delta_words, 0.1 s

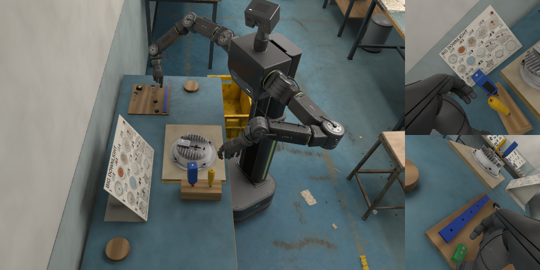R -194 1380 1705, 0 100 0, 20 0 -98, 24, tips 13 14 104, 13 65 105, 5 37 62, -8 34 55, -18 32 50. L 170 1120 917, 1 100 0, 99 -1 11, 53, tips 13 -7 104, 20 -72 105, 5 -72 105, -9 -34 55, -18 -32 50. Base. Camera 1410, 4 74 68, 100 -5 0

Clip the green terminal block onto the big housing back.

R down 18 away 1 tipaway 0 open 1t500500500i500500500m500500500r500500500l500500500 L right 0 open 1t500501500i500500500m500500500r500500499l501500499 B500500500
